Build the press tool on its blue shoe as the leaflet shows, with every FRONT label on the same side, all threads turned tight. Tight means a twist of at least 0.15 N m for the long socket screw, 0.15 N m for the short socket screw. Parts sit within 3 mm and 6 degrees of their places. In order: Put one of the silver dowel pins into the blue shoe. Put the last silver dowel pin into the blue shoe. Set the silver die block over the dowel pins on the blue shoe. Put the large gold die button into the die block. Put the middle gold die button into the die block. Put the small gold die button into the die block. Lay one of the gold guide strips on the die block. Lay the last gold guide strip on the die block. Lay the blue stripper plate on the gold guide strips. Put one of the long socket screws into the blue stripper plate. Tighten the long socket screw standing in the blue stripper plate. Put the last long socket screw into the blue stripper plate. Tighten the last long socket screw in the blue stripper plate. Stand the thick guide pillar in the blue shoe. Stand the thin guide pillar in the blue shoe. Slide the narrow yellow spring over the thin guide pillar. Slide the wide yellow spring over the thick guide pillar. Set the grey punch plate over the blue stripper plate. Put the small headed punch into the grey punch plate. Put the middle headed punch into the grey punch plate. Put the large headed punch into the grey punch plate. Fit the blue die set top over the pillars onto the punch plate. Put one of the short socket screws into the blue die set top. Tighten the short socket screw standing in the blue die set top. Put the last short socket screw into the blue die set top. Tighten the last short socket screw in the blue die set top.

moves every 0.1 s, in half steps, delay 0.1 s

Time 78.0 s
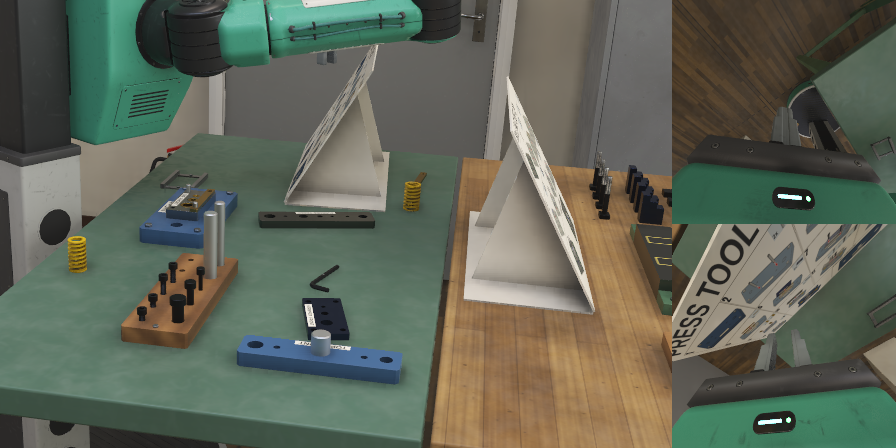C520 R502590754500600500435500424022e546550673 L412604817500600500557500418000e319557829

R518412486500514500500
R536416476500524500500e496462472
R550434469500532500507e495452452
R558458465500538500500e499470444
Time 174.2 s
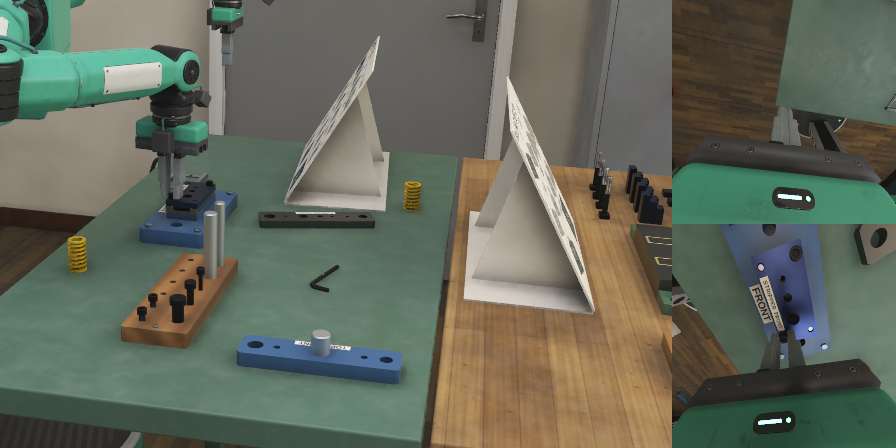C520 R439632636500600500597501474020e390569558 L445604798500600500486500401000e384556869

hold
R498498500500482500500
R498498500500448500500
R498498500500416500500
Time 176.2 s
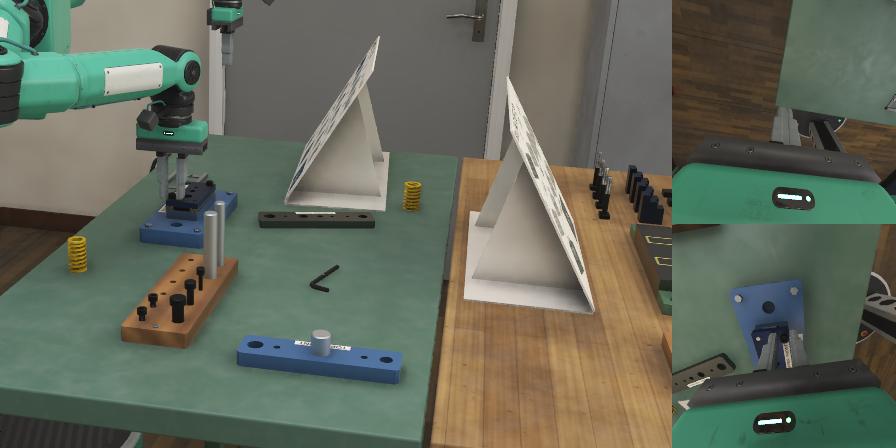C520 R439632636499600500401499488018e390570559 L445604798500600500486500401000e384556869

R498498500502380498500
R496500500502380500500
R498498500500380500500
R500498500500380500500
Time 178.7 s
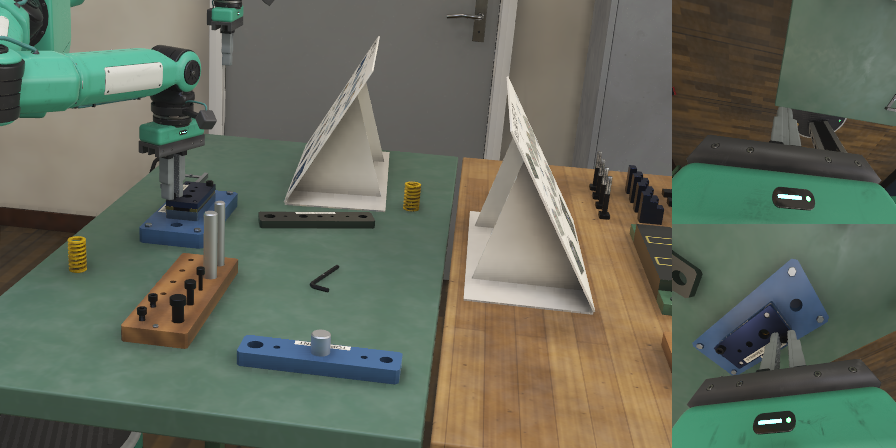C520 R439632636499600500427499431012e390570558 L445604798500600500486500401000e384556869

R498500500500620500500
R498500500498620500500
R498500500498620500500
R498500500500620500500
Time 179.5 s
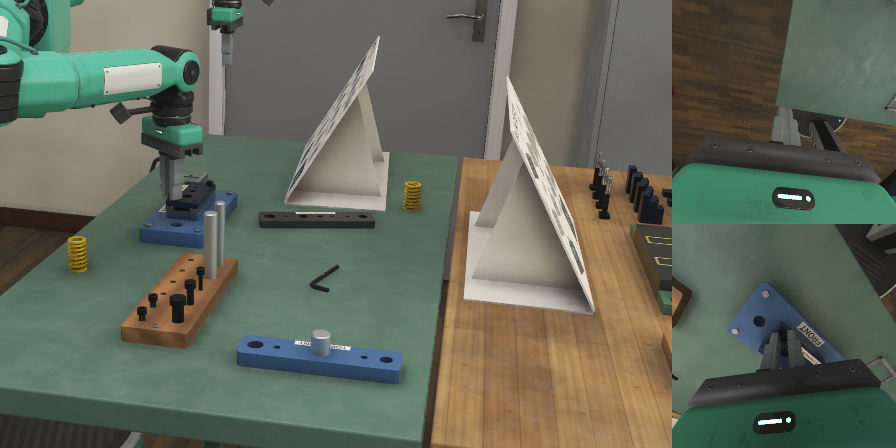C520 R439632636499600500446500584012e390570558 L445604798500600500486500401000e384556869

R500500500500620500500
R500500500500620500500
R500500500500620500500
R500500500500620500500e506498500
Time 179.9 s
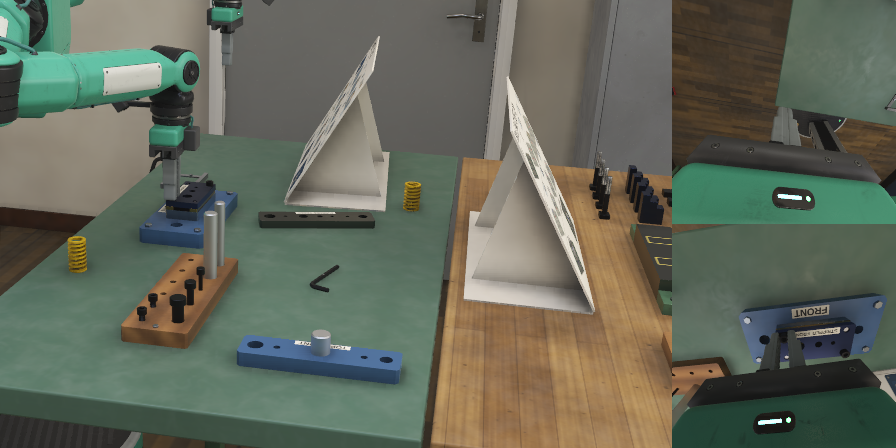C520 R439632637500600500531500595012e390570558 L445604798500600500486500401000e384556869

R500500500498620500500
R500500500498620500500
R500500500500620500500
R500500500500614500500
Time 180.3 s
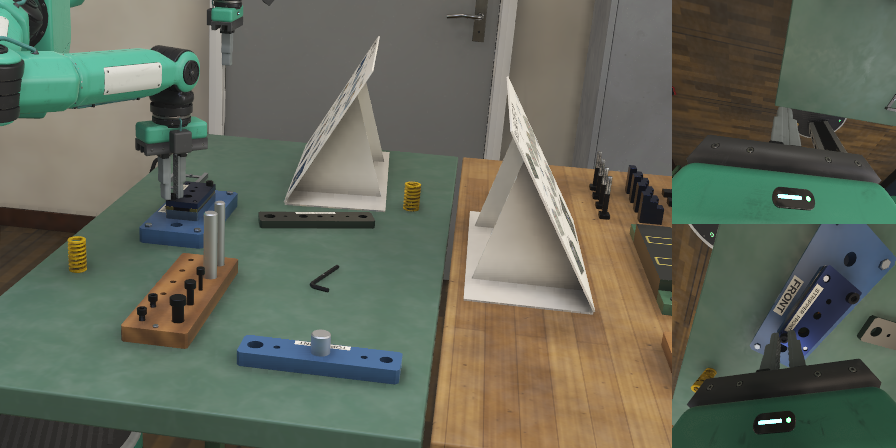C520 R439632637500600500593500537012e390570558 L445604798500600500486500401000e384556869

R498500500500600500500
R498500500500570500500
R498500500500534500500
R498500500500510500510
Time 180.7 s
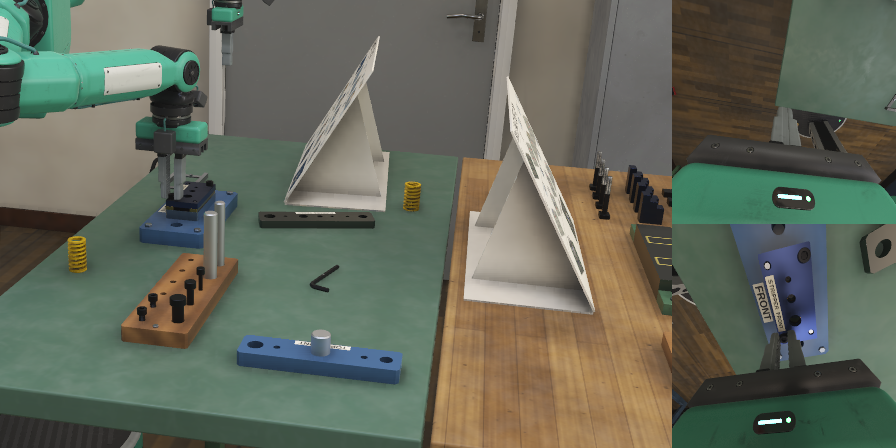C520 R439632637500600500597500475012e390570558 L445604798500600500486500401000e384556869

R498500500500500500506
hold
R498498500
R498498500500482500500
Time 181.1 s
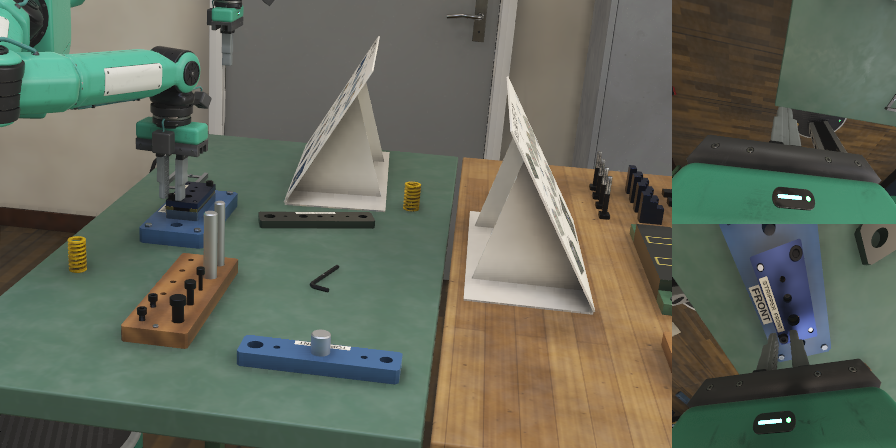C520 R439633637500600500597500474018e390570558 L445604798500600500486500401000e384556869

R498498500500450500500
R498498500500420500500
R498498500500400500500
R498498500500390500500
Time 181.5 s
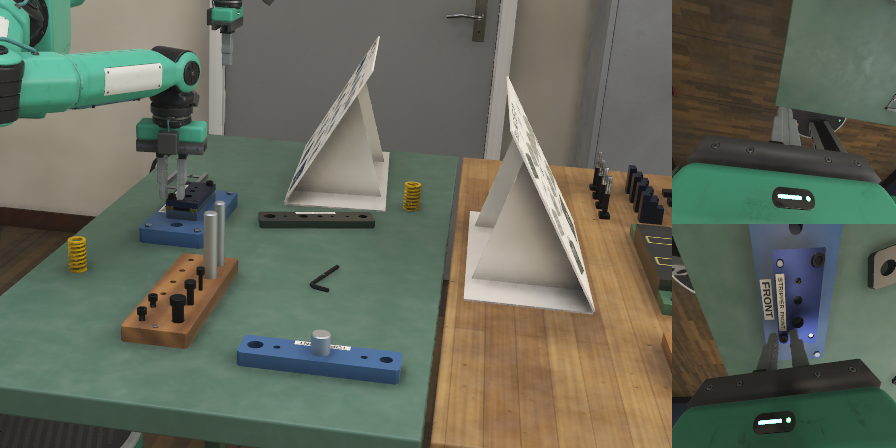C520 R439632636499600500599501516018e390570558 L445604798500600500486500401000e384556869

R498498500500388500500
R498498500500386500500
R498498500502386498500
R498498500502386498500
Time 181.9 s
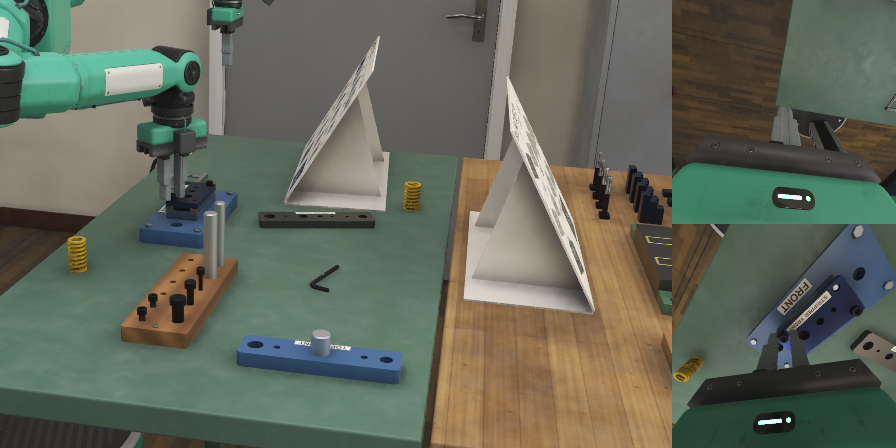C520 R439632636499600500555501584018e390570558 L445604798500600500486500401000e384556869

R498498500500386500500
R498498502500386500500
R498500502500386500500
R498500500500386498500
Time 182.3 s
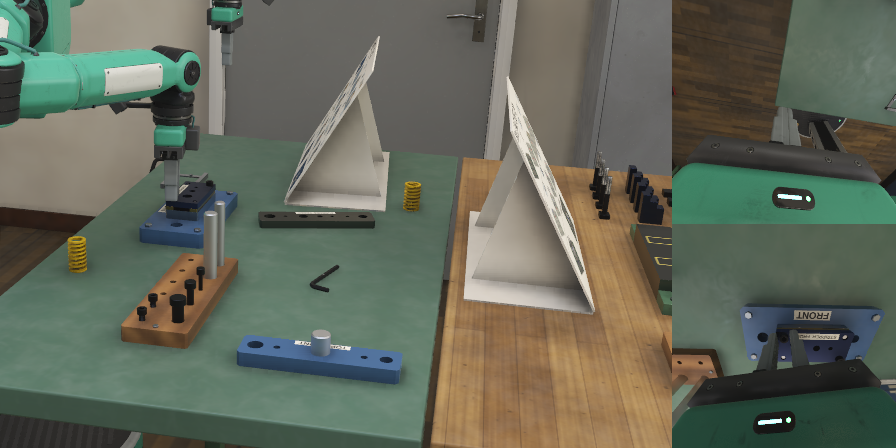C520 R439632637499600500475500597018e390570559 L445604798500600500486500401000e384556869

R498498500502386500500
R498498500502388500500
R498498500500388500500
R498498500500386498500e506496500
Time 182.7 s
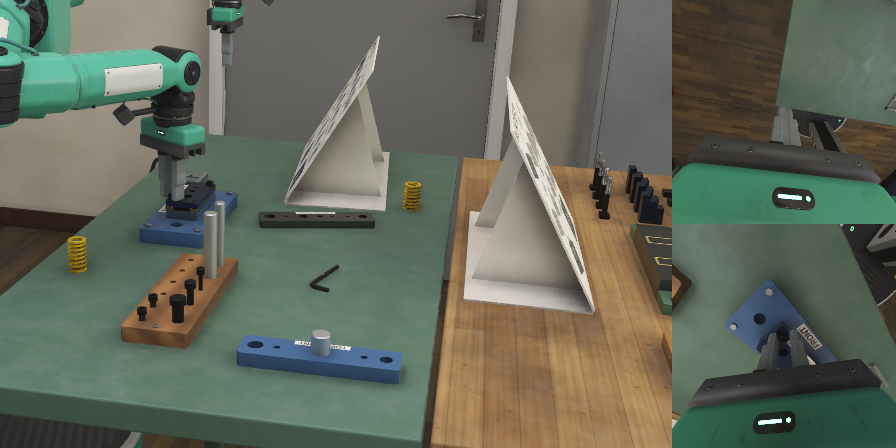C520 R439633637499600500412499547018e390570558 L445604798500600500486500401000e384556869

R498498500500386500500
R498498500500386500500
R498500500500386500500
R498498500502386500500
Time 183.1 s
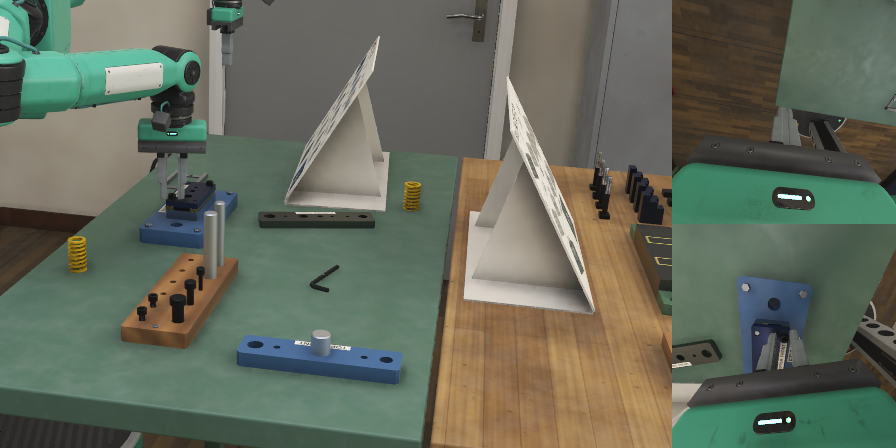C520 R439633637499600500406499465018e390570559 L445604798500600500486500401000e384556869

R498498500502386500500
R498498500500386500500
R498498500500386500500
R498498500500394500500
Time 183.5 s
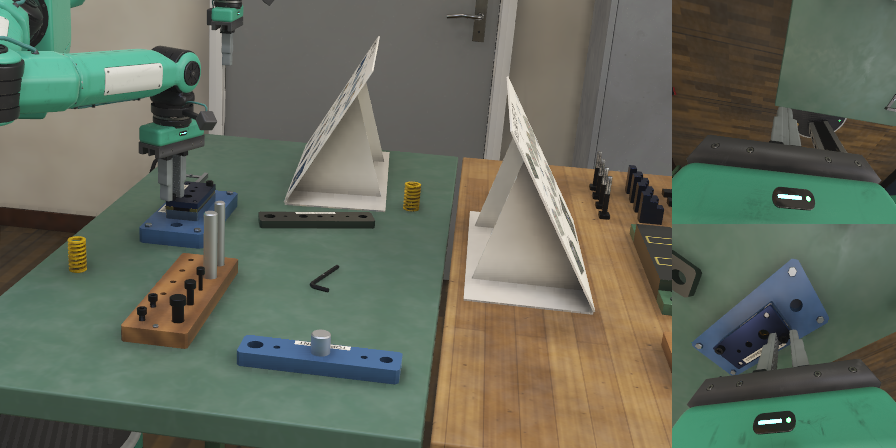C520 R439632636499600500463500407018e390570558 L445604798500600500486500401000e384556869

R498500500500406500500
R498500500500432500500
R498498500500468500500
hold
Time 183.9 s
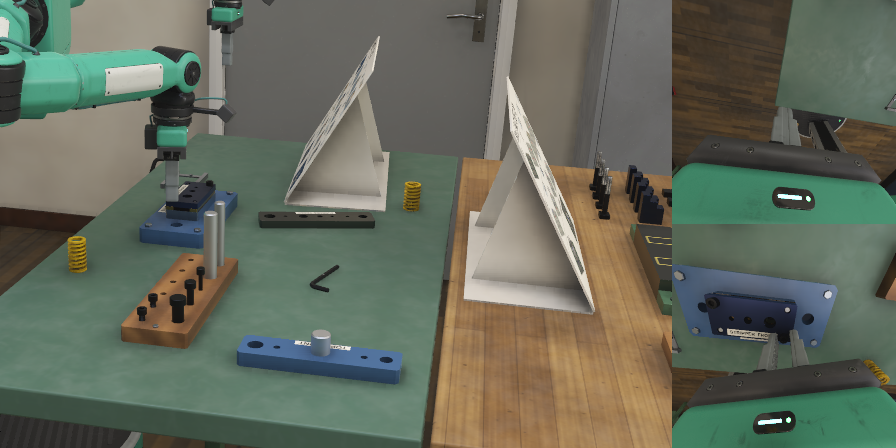C520 R439633636499600500521500402018e390570559 L445604798500600500486500401000e384556869

hold
hold
R498498502500500498482
hold
R498498500500500500500
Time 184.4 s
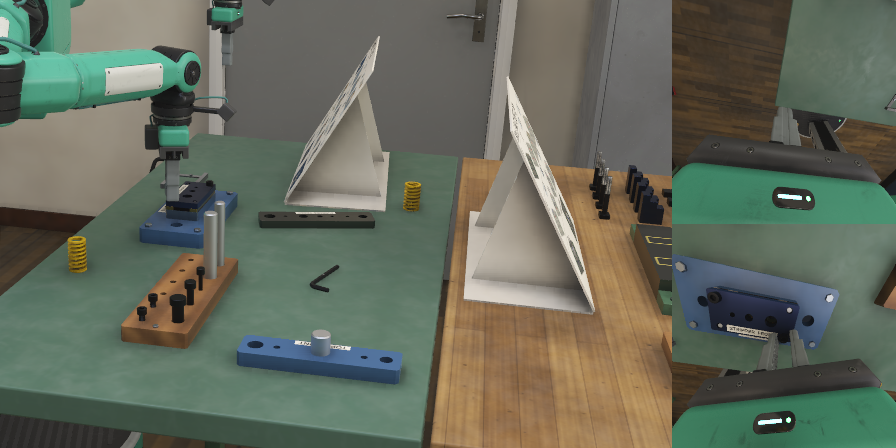C520 R439632637500600500522500402012e390570558 L445604798500600500486500401000e384556869

hold
R498498500500518500500
R498498500500550500500
R498498500500580500500
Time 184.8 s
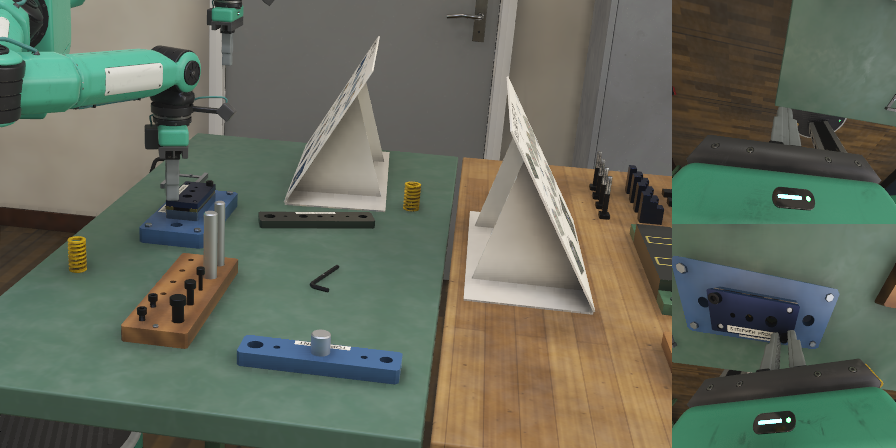C520 R439632637499600500512500401012e390570559 L445604798500600500486500401000e384556869

R498498500500600500500
R498498500500610500500
R498498500500614500500
R498498500500614500500
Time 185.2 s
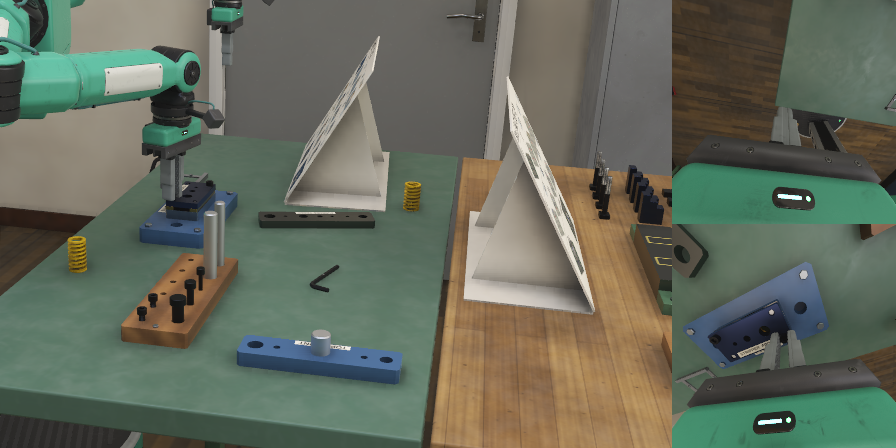C520 R439632636499600500442500418012e390570558 L445604798500600500486500401000e384556869

R498498500500614500500
R498498500500614500500
R498500500498614500500
R498500500498614502500
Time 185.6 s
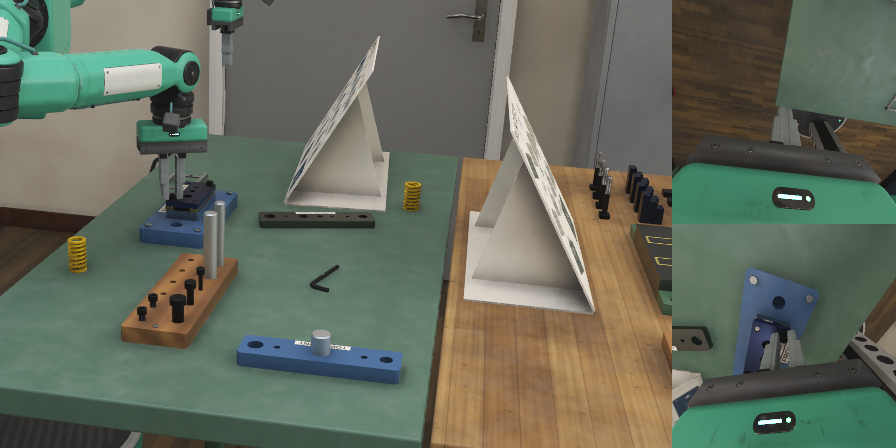C520 R439633636500600500401500488012e390570558 L445604798500600500486500401000e384556869

R498500500500614502500
R498500500500614500500
R498500500500612500500e504496500
R500500500500612500500
